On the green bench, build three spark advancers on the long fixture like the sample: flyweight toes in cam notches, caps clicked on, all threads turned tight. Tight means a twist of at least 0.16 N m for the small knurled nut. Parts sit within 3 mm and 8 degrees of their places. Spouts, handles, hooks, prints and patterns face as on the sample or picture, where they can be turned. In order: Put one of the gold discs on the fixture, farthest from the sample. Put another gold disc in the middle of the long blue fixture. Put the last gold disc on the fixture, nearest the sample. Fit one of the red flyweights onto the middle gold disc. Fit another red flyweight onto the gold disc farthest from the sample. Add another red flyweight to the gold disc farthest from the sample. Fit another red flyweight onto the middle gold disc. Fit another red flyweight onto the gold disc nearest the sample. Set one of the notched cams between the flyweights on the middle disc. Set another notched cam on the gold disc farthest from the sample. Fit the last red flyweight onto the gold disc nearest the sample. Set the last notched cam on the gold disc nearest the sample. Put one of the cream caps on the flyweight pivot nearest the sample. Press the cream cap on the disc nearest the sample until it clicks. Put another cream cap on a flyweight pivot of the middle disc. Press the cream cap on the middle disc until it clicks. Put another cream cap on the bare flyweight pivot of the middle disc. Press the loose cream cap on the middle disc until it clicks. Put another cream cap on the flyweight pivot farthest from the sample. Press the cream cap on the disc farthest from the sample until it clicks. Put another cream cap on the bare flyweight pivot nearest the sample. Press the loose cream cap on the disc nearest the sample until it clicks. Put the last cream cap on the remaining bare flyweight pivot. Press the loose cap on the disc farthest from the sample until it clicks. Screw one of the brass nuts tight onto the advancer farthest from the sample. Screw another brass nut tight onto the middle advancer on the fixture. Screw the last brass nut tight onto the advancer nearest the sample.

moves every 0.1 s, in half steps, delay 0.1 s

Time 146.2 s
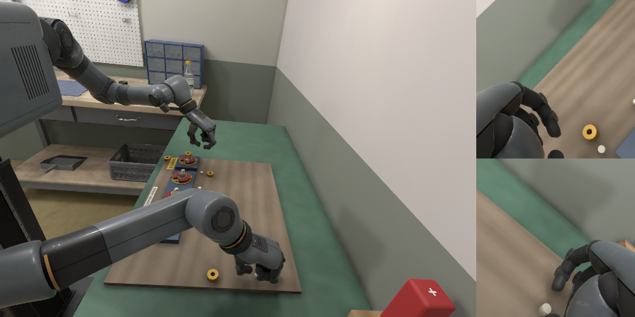C530 R523620332502600500600498505014t517525608i526567609m506544575r487540567e416574290 L477600441501600500403501524005t517469607i525438609m506457574r487460567e374570485

hold
hold
hold
R500510500t500502500i500497500
R500518500t500505500i500495500
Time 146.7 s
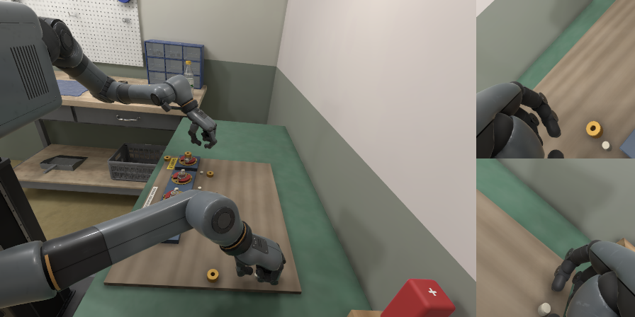C530 R523620332502600500600498505014t517525608i526567609m506544575r487540567e416574290 L478600442500600500403500524005t517469607i525438609m506457574r487460567e374570485

R500522500i500495500
R500520500i500494500
R500514500i500494500 L500500500
R500508500t500501500i500494500
Rt500502500i500494500
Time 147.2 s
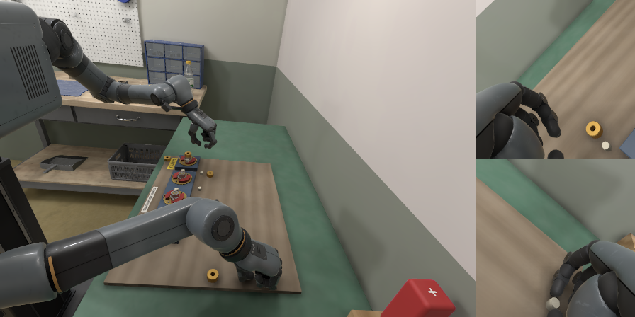C530 R523625332502600500600498505005t517530608i525560609m506544575r487540567e416575291 L478600442500600500403500524005t517469607i525438609m506457574r487460567e374570485

Rt500503500i500494500
Rt500500499i500499499
Rt501502498i500498497m500500498r500500498
Rt501504497i500496496m500500497r500500497
Ri500496498m500500497r500500497
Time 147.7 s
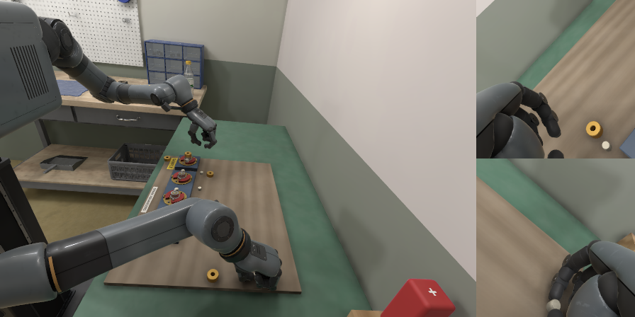C530 R523625332502600500600498505002t517531607i525555609m506544574r487540566e416576291 L478600442500600500403500524005t517469607i525438609m506457574r487460567e374570485

R498498500t501505499i500495498m500500497r500500497
R493490504m500500497r500500497
R484482513m500500497r500500497e494498490
R461468533m500500497r500500497
R434458556500502500500
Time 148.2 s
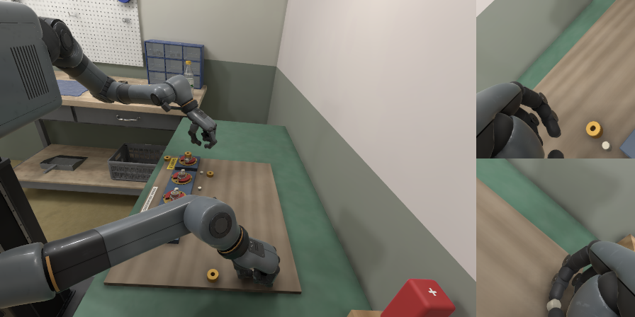C530 R521623333503600500600497505001t517532607i525555609m506544569r487540561e415575290 L478600442500600500403500524005t517469607i525438609m506457574r487460567e374570485

R416454574m500500497r500501497
R403458583
R398476586m500500497
R398492586500502502500m500501498r500501499e469526525
R400500586e472524530
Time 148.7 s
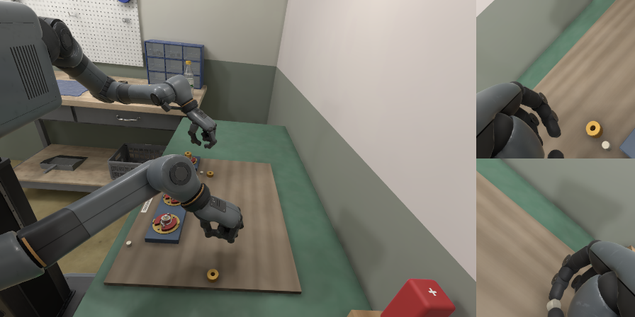C530 R498613353503600500600497504001t517532607i525555609m506544565r487541558e406582292 L478600442500600500403500524005t517469607i525438609m506457574r487460567e374570485

R399502588500502500500e472524536
R399500588500502500500e473524541
R403500583e477522544
R421500567
R443502547
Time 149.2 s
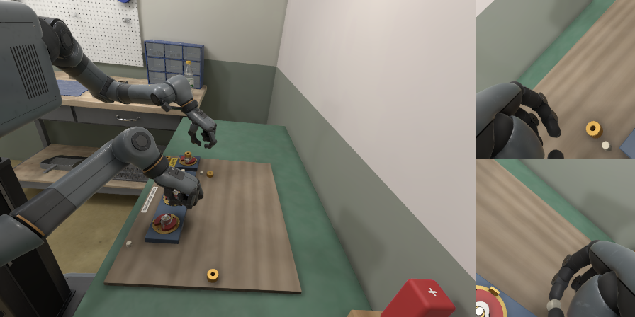C530 R471613377503600500600497502001t517532607i525555609m506545564r487542557e399588302 L478600442500600500403500524005t517469607i525438609m506457574r487460567e374570485

R468506527
R489510510
R498508501
hold
hold
